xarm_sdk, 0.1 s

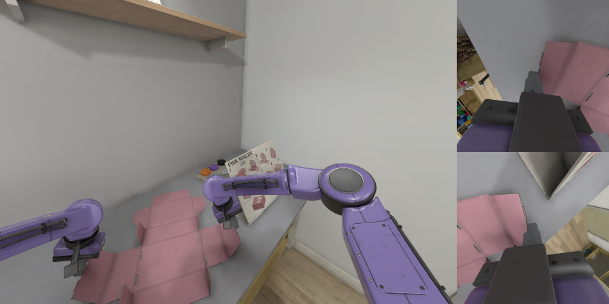R 533 -175 879, 1 -34 -94, 2 -94 34, 0. L 519 322 879, -1 35 -94, 3 -94 -35, 0. Base. Camera 138 -27 1389, 87 -26 -43, -29 -96 0
right.set_servo_cartesian([532.7, -174.7, 878.6, 160.0, 0.0, 1.1])
right.set_gripper_position(0)
left.set_servo_cartesian([518.6, 321.9, 878.5, -159.6, -0.2, 1.7])
left.set_gripper_position(0)
base.move(0.0, 0.0, 0.0)

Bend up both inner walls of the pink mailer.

right.set_servo_cartesian([532.9, -192.3, 865.8, 164.8, 0.1, 1.6])
left.set_servo_cartesian([518.5, 339.8, 865.7, -164.8, 0.0, 1.3])
base.move(0.2, 0.0, 0.0)
